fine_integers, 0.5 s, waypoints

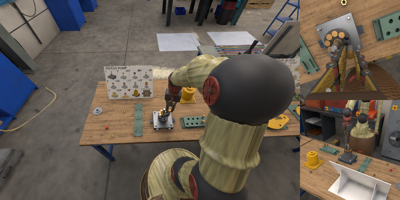R 396 -147 1050, -1 -1 -100, -63 -78 1, 17. Base. Camera 43 160 1734, 56 -25 -79, -40 -92 0
39646,-14689,105040,29507,-10383,-9,1730,0,0,0

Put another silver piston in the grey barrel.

41169,-9970,105012,30135,-9067,26,970,6,16,3
